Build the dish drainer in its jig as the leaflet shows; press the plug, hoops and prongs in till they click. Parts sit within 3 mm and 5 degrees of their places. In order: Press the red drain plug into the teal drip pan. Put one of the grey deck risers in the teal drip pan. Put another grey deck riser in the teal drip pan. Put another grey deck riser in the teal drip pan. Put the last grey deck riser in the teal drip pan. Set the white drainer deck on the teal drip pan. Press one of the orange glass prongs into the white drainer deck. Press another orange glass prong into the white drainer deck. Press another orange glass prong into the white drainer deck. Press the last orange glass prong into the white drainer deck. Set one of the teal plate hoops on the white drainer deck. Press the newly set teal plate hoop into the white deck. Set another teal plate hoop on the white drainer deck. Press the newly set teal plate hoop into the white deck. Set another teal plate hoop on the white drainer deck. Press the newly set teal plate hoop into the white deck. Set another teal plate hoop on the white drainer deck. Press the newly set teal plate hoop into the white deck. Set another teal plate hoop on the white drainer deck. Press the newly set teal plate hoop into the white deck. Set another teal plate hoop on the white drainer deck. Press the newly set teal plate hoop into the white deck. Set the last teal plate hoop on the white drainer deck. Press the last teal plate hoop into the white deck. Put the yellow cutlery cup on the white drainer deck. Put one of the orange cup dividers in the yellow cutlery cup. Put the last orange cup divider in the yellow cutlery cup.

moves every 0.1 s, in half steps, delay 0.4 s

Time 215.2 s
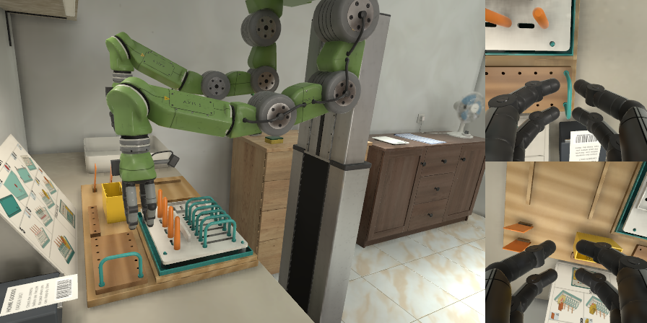C516 R406555511500600500567500426021t519482647i518519646m482518647r482481646e477517532 L449583406507599491545489412014t518515646i518485646m482485647r482515646e517524439

hold
hold
hold
L502500500
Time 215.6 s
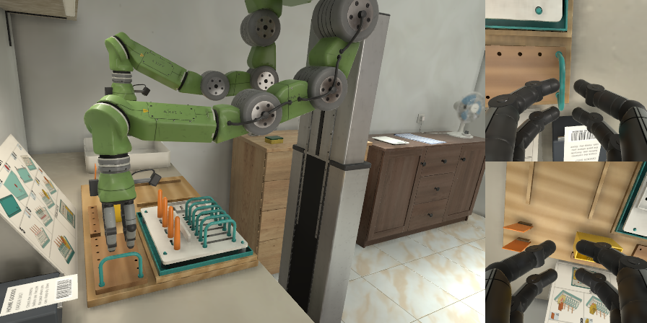C516 R406555511500600500567500426021t519482647i518519646m482518647r482481646e477516532 L443591400507599488546486412014t518515646i518485646m482485647r482515646e511524436

L502506500
L500520502
L500530502
L500530502
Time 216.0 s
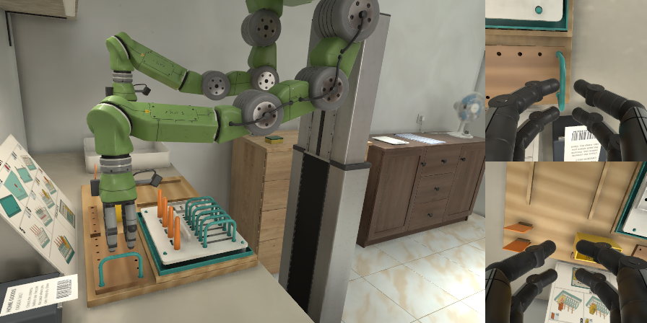C516 R406555511500600500567500426021t519482647i518519646m482518647r482481646e477516532 L443591400506599487546486412014t518515646i518485646m482485647r482515646e511524436

L502522500500502500500t500496500i500505500m500506500r500496500
L502512500
L502506502t500496500m500506499r500496500
Lt500496500i500505500m500506499r500495500
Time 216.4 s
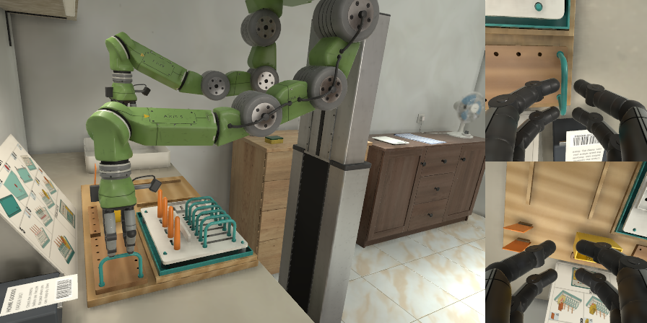C516 R406555511500600500567500426021t519482647i518519646m482518647r482481646e477517532 L443596400506599488546486412014t518515646i518485646m482485647r482515646e510525436

Lt500501500i500505500m500501500r500500501
Lt500498500i500503499m500504499r500497499
Lt500494497i500508495m500510495r500491495
Lt500489495i500513493m500515492r500484492
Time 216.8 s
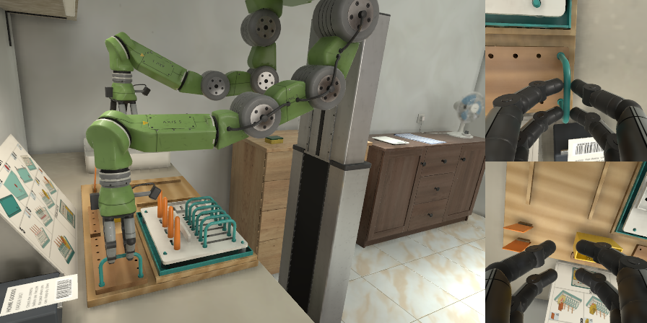C516 R406555511500600500567500426021t519482647i518519646m482518647r482481646e477516532 L443599400506599487545486412007t518512646i518489647m482490647r482512646e510525436

L504484499t500488495i500515493m500516492r500483492
L504456499t500490495r500484493
L502424502
L503402504i500515493
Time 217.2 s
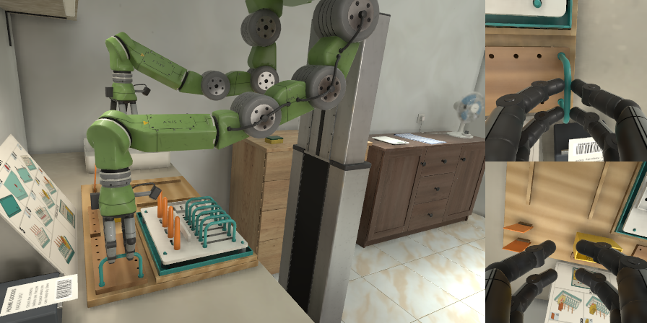C516 R406555511500600500567500426021t519482647i518519646m482518647r482481646e477517532 L443599400506599487545486412004t518511647i518491646m482491647r482511647e510526436

L509392517
L517398538
L526418564
L536446587
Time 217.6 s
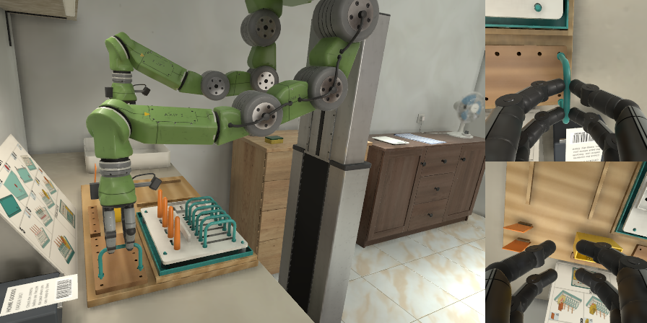C516 R406555511500600500567500426021t519482647i518519646m482518647r482481646e477516532 L443588400506599487545486412003t518510646i518491646m482492646r482510646e511522437

L543470602502498498500
L544486608
L544492608e544502539
L544494608e543502537
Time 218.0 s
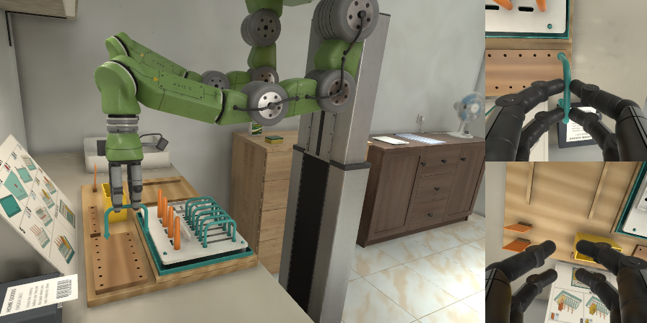C516 R406555511500600500567500426021t519482647i518519646m482518647r482481646e477516532 L446569409505599487545486412003t518510646i518491646m482492646r482510646e518518443

L544496610
L544496610
L546496609
L546496609504500499500e533494523
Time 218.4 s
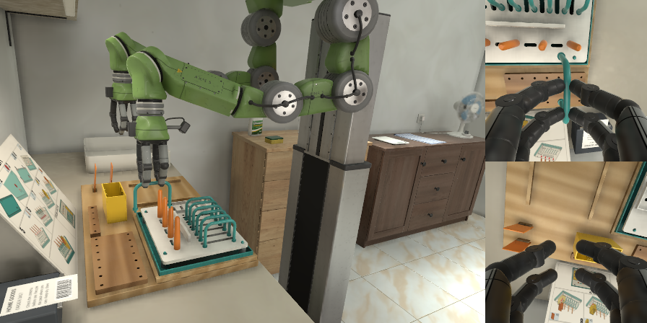C516 R406555511500600500567500426021t519482647i518519646m482518647r482481646e477516532 L455566431505599487545486412003t518510646i518491646m482492646r482510646e528519451

L544510606e528508519
Re498500498 L540532598e523518516
L533558579
L524582553
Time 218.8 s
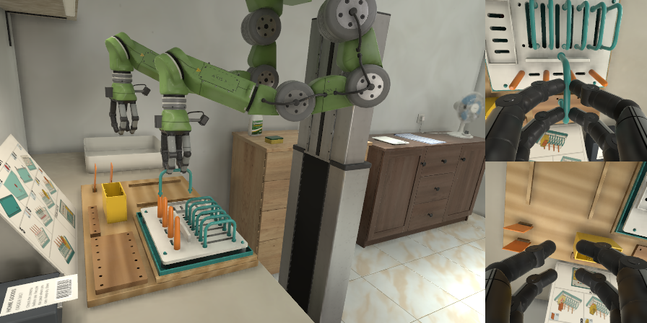C516 R406555511500600500567500426021t519482647i518519646m482518647r482481646e477516532 L464565454505599487545486412003t518510646i518491646m482492646r482510646e537517457

L513588528
L506572511
L502544502
L504520499
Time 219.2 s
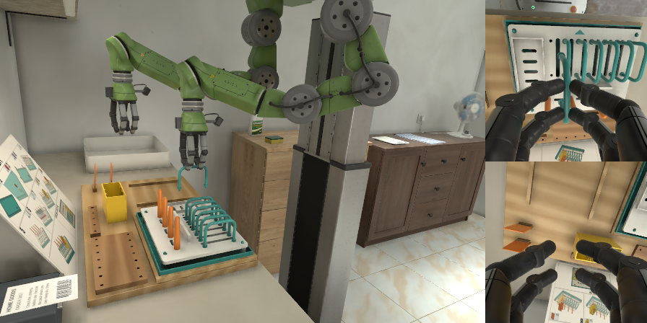C516 R406555511500600500567500426021t519482647i518519646m482518647r482481646e477516532 L470571471505599488545486412003t518510646i518491646m482492646r482510646e541521460

hold
hold
hold
L502514500498500502500
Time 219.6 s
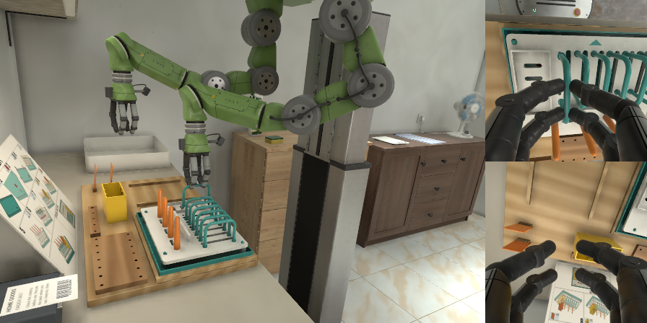C516 R406556511500600500567500426021t519482647i518519646m482518647r482481646e477516532 L472586474506599488545487412003t518510646i518491646m482492646r482510646e542527460

L502528500498502502500
L502530502
L502524502
hold
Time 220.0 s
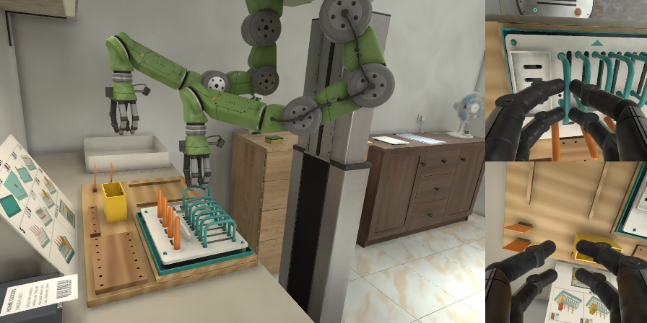C516 R406555511500600500567500426021t519482647i518519646m482518647r482481646e477516532 L472586474506599488545487412003t518510646i518491646m482492646r482510646e542528460

L504504499
hold
hold
Lt500492497i500511495m500512495r500488495
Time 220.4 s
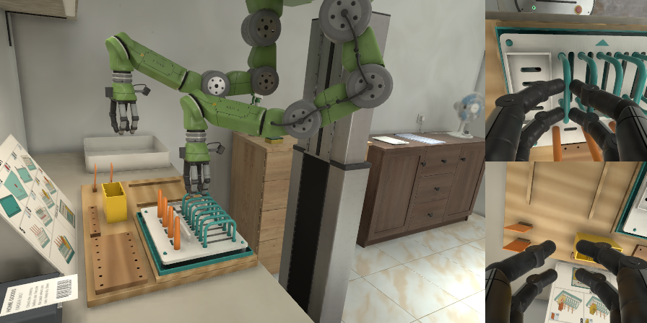C516 R406555511500600500567500426021t519482647i518519646m482518647r482481646e477516532 L472592475505599488545487412003t518510646i518491646m482492646r482510646e543530460

L504502499t500497499i500504498m500504498r500496498
Lt500501500i500499500m500499500r500501500
Lt500501500i500499500m500499500r500501500
Lt500502500i500498500m500498500r500502500
Lt500502500i500498500m500498500r500502500
Lt500502500i500498500m500498500r500502500
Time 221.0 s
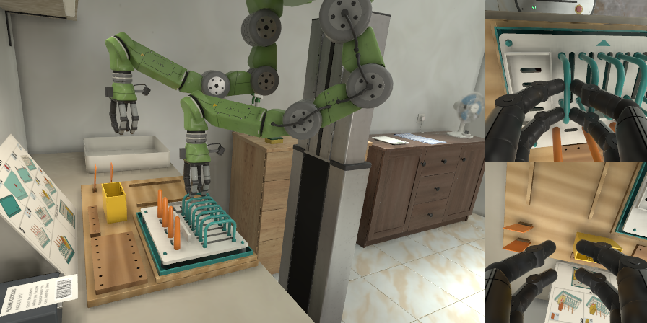C516 R406555511500600500567500426021t519482647i518519646m482518647r482481646e477516532 L472592475505599488545487412005t518511646i518490646m482491646r482511646e543530460

L502498500498500500500i500497500m500496500
Li500497500m500496500
Lt500501500r500501500
L502496500i500498500
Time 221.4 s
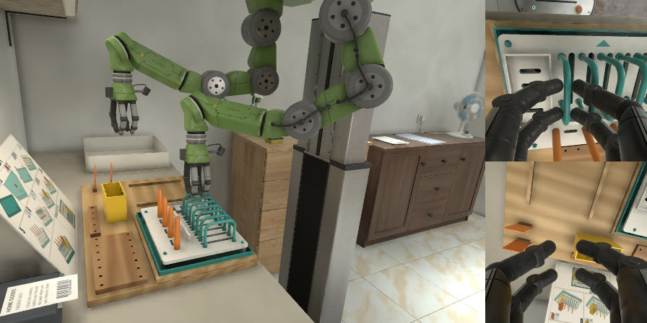C516 R406555511500600500567500426021t519482647i518519646m482518647r482481646e477516532 L472593475505599488545487412009t518514646i518488646m482489646r482514646e543530460

L502486500
L502476502502500500500t500498500i500502500m500502500r500498500
L504482499507500503500t500496500i500504500m500504500r500496500
L504492497511500504500m500504500
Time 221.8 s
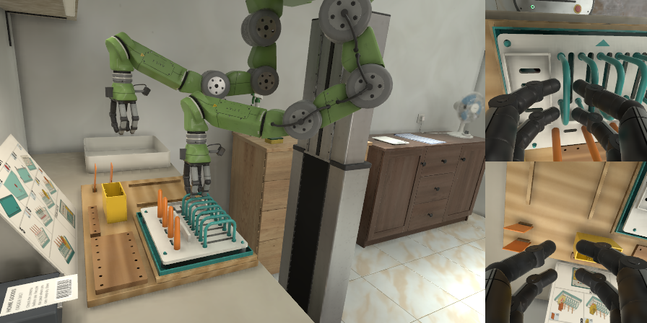C516 R406555511500600500567500426021t519482647i518519646m482518647r482481646e477516532 L472592475505599487545486412013t518515646i518486646m482485646r482515646e543530460

L505500495513500506500t500496500i500504500m500504500r500496500
L503500495513500506500t500496500i500504500m500504500r500496500
L504500497513500504500m500504500r500496500
L502500498509500504500t500496500i500504500m500505500r500496500
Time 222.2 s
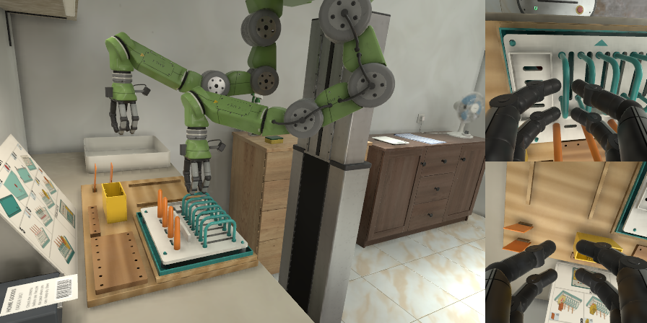C516 R406555511500600500567500426021t519482647i518519646m482518647r482481646e477516532 L472589475504600491545490411008t518512646i518488646m482488646r482512646e544529459

L502506500505500503500t500496500i500504500m500505500r500496500
L504512499i500504500r500496500
L502514500t500498499i500505498m500505498r500495498
L504520499t500496498i500507497m500508496r500492496
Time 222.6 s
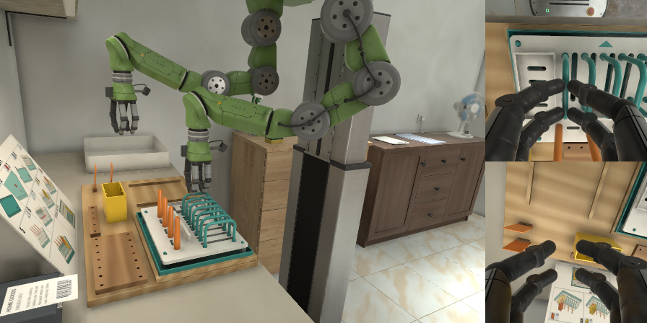C516 R406555511500600500567500426021t519482647i518519646m482518647r482481646e477516532 L472589474500600500545500411000t518507646i518492646m482492647r482508646e547530458

L506526497
L506528497i500507497
L506528497
hold
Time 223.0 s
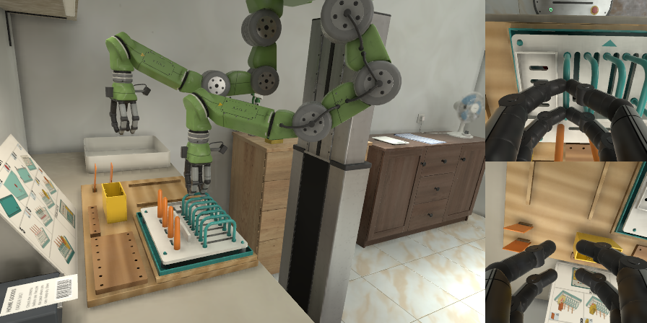C516 R406555511500600500567500426021t519482647i518519646m482518647r482481646e477516532 L472591474499600500545501411000t518506646i518494646m482495646r482506646e548531458

hold
R499508492500490500500t500494500i500505500m500506500r500495500 L506500497
R499516484500480500500t500489500i500511500m500512500r500489500e503496495 L506468497e504496499
R500522478500472500500t500484500i500516500m500516500r500484500 L502428491
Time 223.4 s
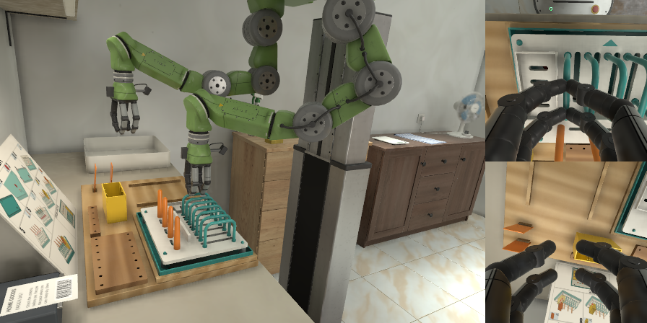C516 R407555511500600500567500426021t519482647i518519646m482518647r482481646e477516532 L472591474498600500545501411000t518505645i518494645m482495646r482506646e547531458

R502522475500466500500t500483500i500518500m500518500r500482500 L503400481t500496498i500507497m500508497r500493497
R506524475500462502500t500487500m500513500r500486500 L505414450t500494497i500508496m500509496r500491496e499458494
R505526473500460502500t500493500i500508500m500508500 L505442418i500510496m500511495r500489496
R505528471498460500500 L505468393t500492496i500511495m500513494r500488494
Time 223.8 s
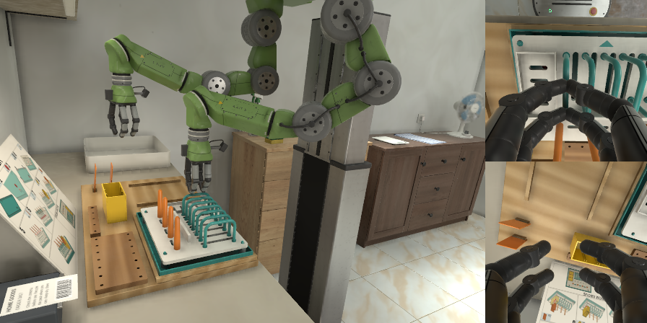C516 R406558508500600500576500435041t519471647i518528647m482528647r482472647e477516531 L472584473500600500545500411000t518505646i518495645m482495646r482505646e548529457

R503528471498462500500r500499500 L503482386t500491496i500513494m500514493r500486493
R501526471500462502500 L501488384t500490495i500514493m500515492r500485492
R501528473500462502500 L501488384t501496499i500505498m500506498r500494498
R503528473500462500500 L503490386t501499499i500503499m500504498r500497499
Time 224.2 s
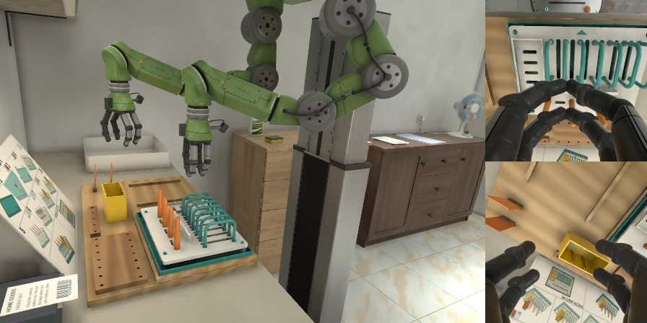C516 R406564503500600500591500459066t519459647i518541647m482541647r482459647e477518529 L473571459499600501545501411000t518506646i518494646m482495646r482506646e549523455

R503528473498462500500 L503488386i500502499m500503498
R503528473498462500500 L503488384m500504498
R501526473498462500500 L503488384
R501526473500462502500 L501488384i500503499
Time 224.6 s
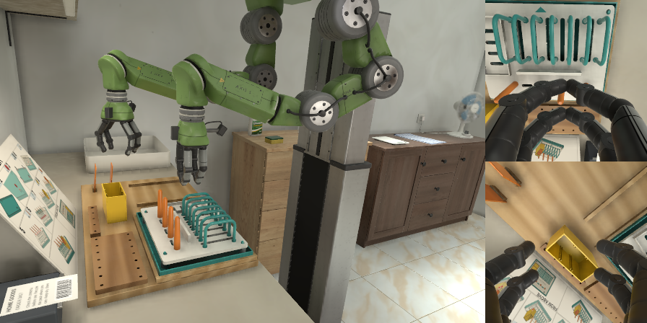C516 R406570497500600500599500485066t519459647i518541647m482541647r482459647e476519527 L473569435500600501545501411000t519506646i518494646m482494647r482506646e546523452

R503528473500462502500 L501488386e459498453
R503528473500462500500e499508492 L502488388e460500448
R504528475500462500500 L503490396m500504498
R502532475498462500500 L503488414r500497498
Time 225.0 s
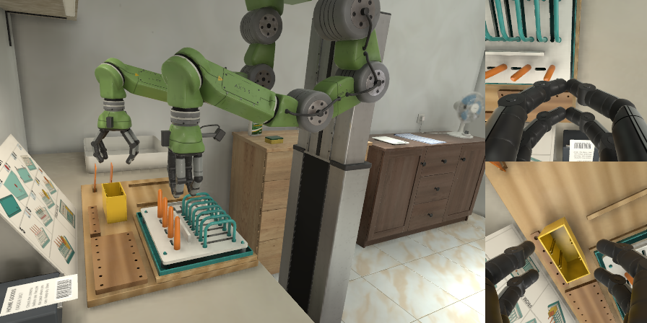C516 R406576491500600500599500513066t519459647i518541647m482541647r482459647e475520525 L473567411500600501545501411000t519507646i518494646m482494646r482506646e540522445

R502540477498466500500 L503490440
R502546487498480500500 L502494469
R501542496498492502500
R502528502
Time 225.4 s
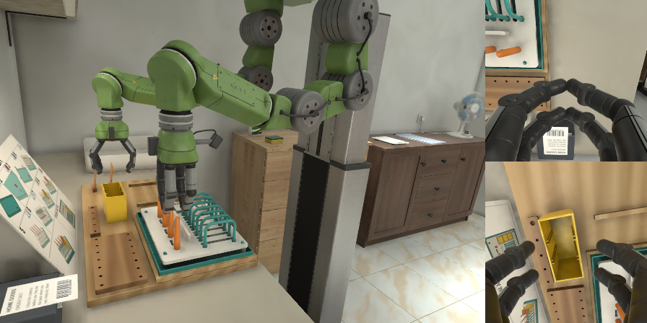C516 R406582486500600500593499537066t519459647i518541647m482541647r482459647e475521523 L473565391500600501545501411000t519507646i518493646m482493646r482506646e534522437

hold
Lt500497499
R502498502500500500500
hold
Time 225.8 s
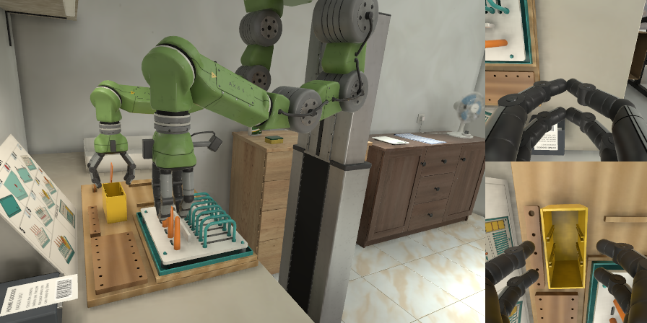C516 R406591483500600500587500549066t519459647i518541647m482541647r482459647e474524521 L473565385500600501545501411000t519507646i518493646m482494646r482507646e531520433

hold
hold
L501498504
hold
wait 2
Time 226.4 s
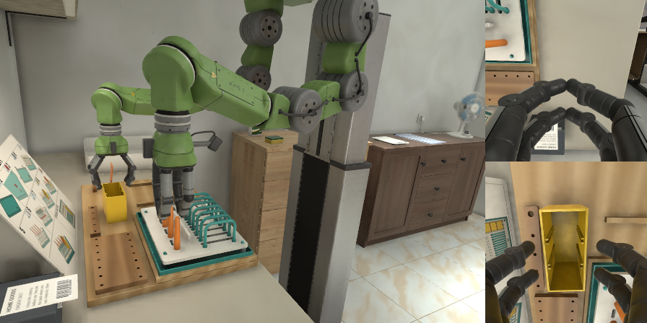C516 R406592483500600500587500549066t519459647i518541647m482541647r482459647e474524521 L473565385500600500545500411000t519506646i518493646m482494646r482507646e531521433

R502512498
R501524496
R502528498
R502522500t500503500i500497500m500497500r500503500
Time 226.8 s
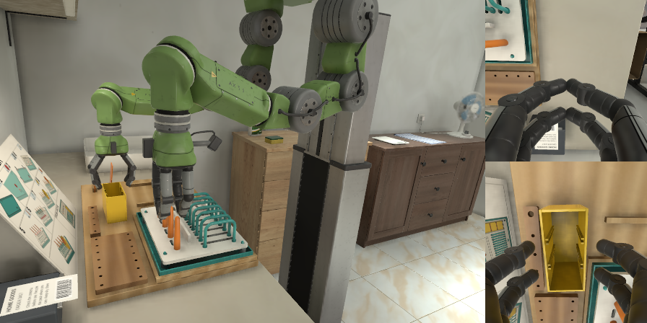C516 R406591483500600500587500549066t519459647i518541647m482541647r482459647e474524521 L473565386500600500545500411000t519506646i518493646m482494646r482507646e531521433

R502516502t500505500i500495500m500495500r500505500 L502498502
R500508502500500502500t500505500i500495500r500505500
R500504502t500505500i500495500m500495500r500505500
Rt500505500i500495500m500495500r500505500
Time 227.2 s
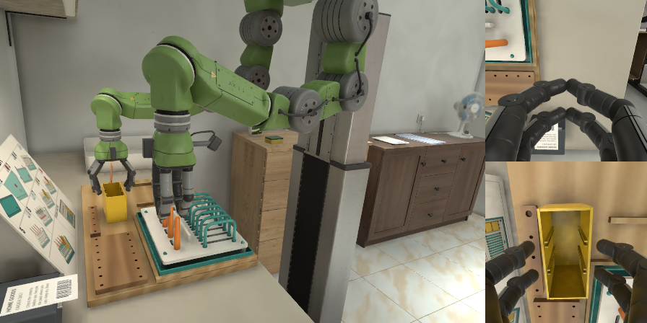C516 R406596482500600500587500549066t519459647i518541647m482541647r482459647e473525520 L473565385500600500545500411000t519506646i518493646m482494646r482507646e531521433

Rt500505500i500495500m500495500r500505500
R502498502t500501500i500499500m500499500r500501500
Rt500505499i500493499m500493499r500506499
R502494502t500509498i500486497m500486497r500513497
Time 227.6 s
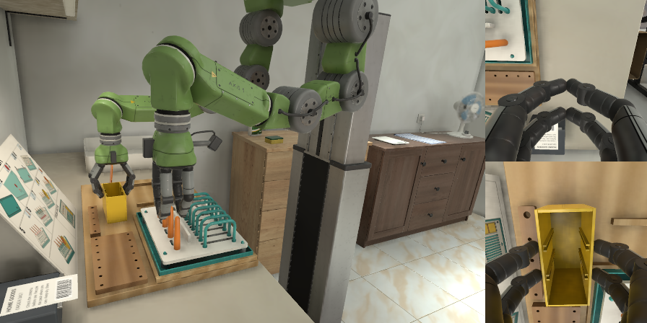C516 R406598482500600500587500549055t519465647i518536647m482536647r482464647e473526520 L473565385500600500545500411000t519506646i518493646m482494646r482507646e531521433

R502472502t500513497i500481496m500481496r500518496
R507448505500496500500m500482496
R523446516500484500500i500483496
R540460529500470500500
R549474536502462500500
R550482538502460498500
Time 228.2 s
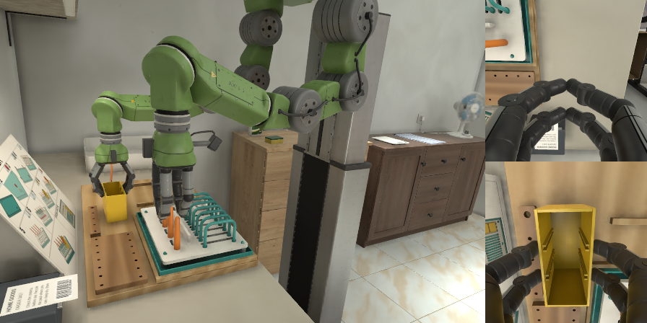C516 R406595482499600500587501549050t519467647i518534646m482533647r482466646e474525521 L473565385500600500545500411000t519506646i518493646m482494646r482507646e531521433

R550488538502460498500
R551490535500462498500 Lm500503499
R550488531500462498500 Lr500497499
R552488527502460498500
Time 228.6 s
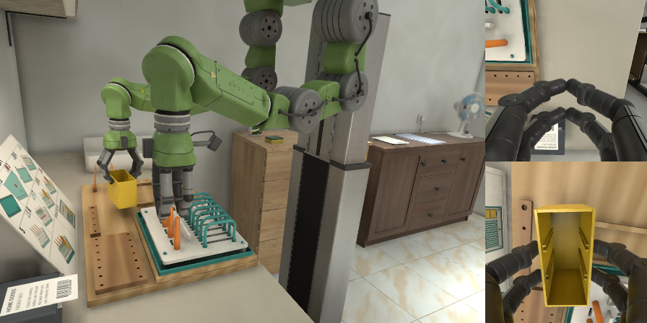C516 R414587488499600500575501566050t519467647i518533646m482533647r482467646e484525526 L473565386500600500545500411000t519506646i518493646m482494646r482507646e531521433

R551488521502460500500 Lm500503498
R552488515502462500500
R550486509500462498500
R549488503500460498500
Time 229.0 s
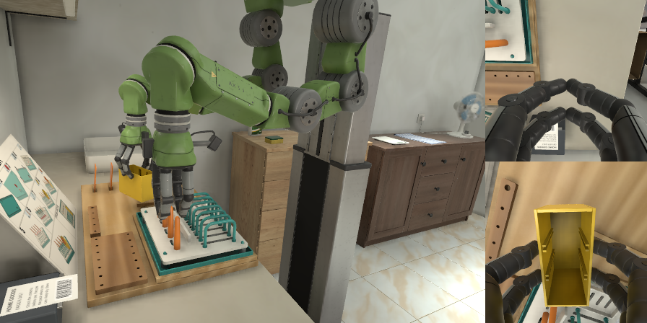C516 R424584495500600499554501584050t519467647i518533646m482533647r482467646e494525532 L473565385500600500545500411000t519506646i518493646m482494646r482507646e531521433

R550488497502462500500
R551488491502462500500
R550488485500462498500
R549488479500462498500
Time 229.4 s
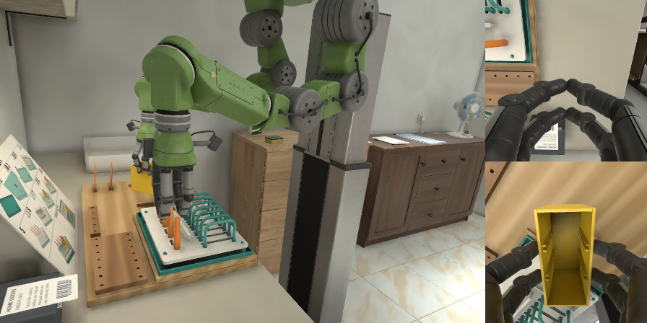C516 R434582497500600500528501596050t519467647i518533646m482533647r482467646e502524537 L473565386500600500545500411000t519506646i518493646m482493646r482507646e531521433

R550486473500462500500
R551486468500462500500
R551486466500462498500
R549488467500462498500 Lm500504499
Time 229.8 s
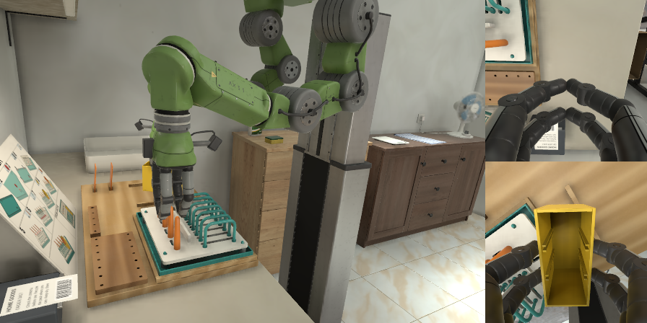C516 R443580495500600500504500600050t519467647i518533646m482533647r482467646e507523539 L473565385500600500545500411000t519506646i518493646m482493646r482507646e531521433

R547496469500462498500
R544504472500466498500
R529522482500478500500
R513534494498490500500
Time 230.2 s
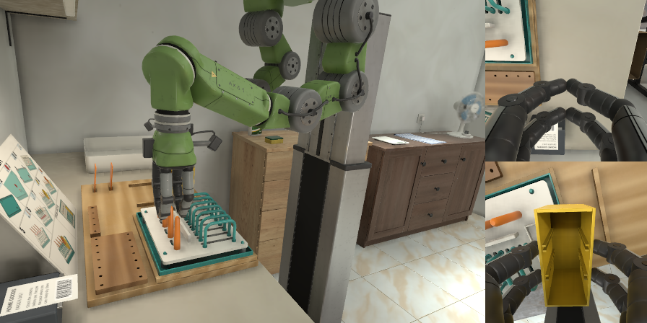C516 R455577488499600500473499596050t519467647i518533646m482533647r482467646e511521541 L473565385500600500545500411000t519506646i518493646m482493646r482507646e531521433

R504528499
hold
hold
hold
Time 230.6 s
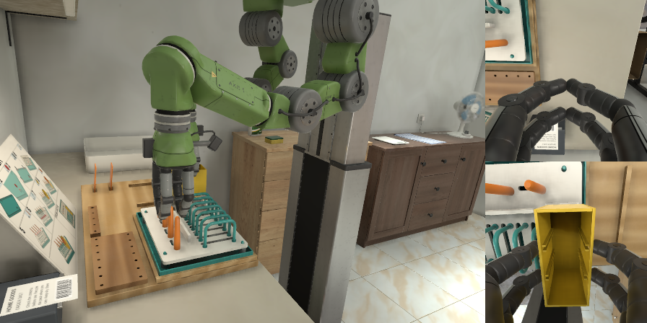C516 R462580483499600501454499589050t519467647i518533646m482533647r482467646e512522541 L473565385500600500545500411000t519506646i518493646m482494646r482507646e531521433

R502512502
R504524501
R504530501
R502524502
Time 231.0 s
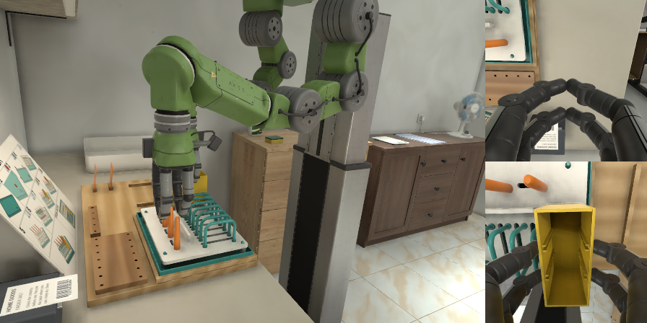C516 R462582483500600500454500589050t519467647i518533646m482533647r482467646e512523542 L473565385500600500545500411000t519506646i518493646m482494646r482507646e531521433

R500516502
R500504502e500518500 Le500498500
hold
hold
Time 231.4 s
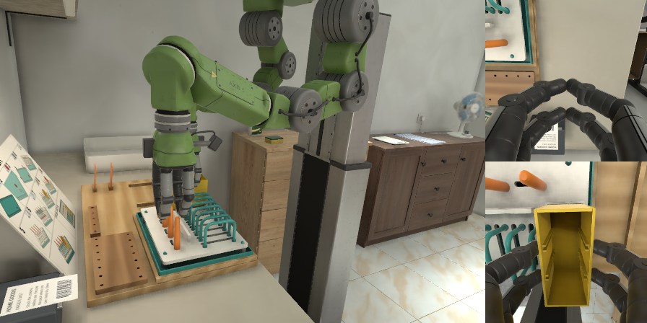C516 R463587483500600500454500589050t519467647i518533646m482533647r482467646e512525542 L473565385500600500545500411000t519506646i518493646m482494646r482507646e531521433

Rt500509498i500487497m500487497r500513497
R502498502t500503499i500496499m500496499r500504499
Rt500499500i500501500m500501500r500499500
Rt500499500i500501500m500501500r500499500
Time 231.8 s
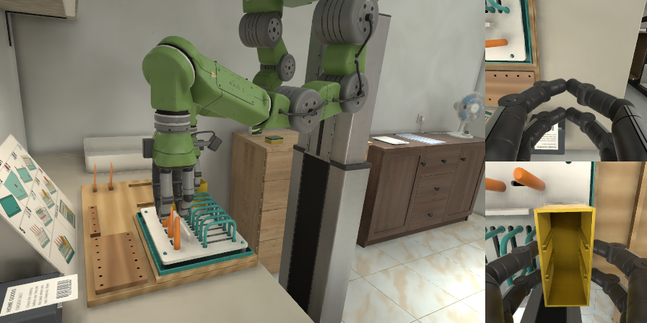C516 R462589483500600500454500589050t519467647i518533646m482533647r482467646e512527542 L473565385500600500545500411000t519506646i518493646m482494646r482507646e531520433

Rt500498500i500502500m500502500r500498500
Rt500498500i500502500m500502500r500498500
Rt500495500i500505500m500505500r500495500
R500494502t500494500i500505500m500506500r500495500
R500472502t500496500
R495448505500504498500m500502500
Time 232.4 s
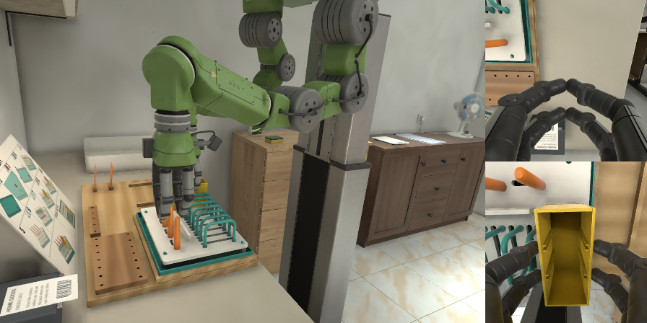C516 R463588483500600500454500589055t519464647i518536646m482536647r482464646e512527542 L473565385500600500545500411000t519506646i518493646m482494646r482507646e531520433

R475448521500516498500
R452466535498530500500t500503500i500497500m500497500r500503500
R437486544498538500500t500509500i500491500m500492500r500509500
R433496547500540500500t500512500i500488500m500488500r500512500
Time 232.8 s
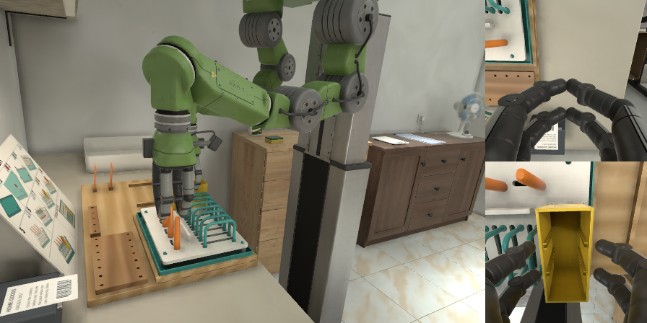C516 R462586483500600500454500589065t519459647i518540646m482541647r482460646e512526542 L473565385500600500545500411000t519506646i518493646m482494646r482507646e531520433

R433502547500540500500t500512500i500488500m500488500r500512500
R433502547498540500500t500512500i500488500m500488500r500512500
R433500547498538500500t500512500i500488500m500488500r500512500
R433500547500538502500t500510500i500489500m500488500r500511500
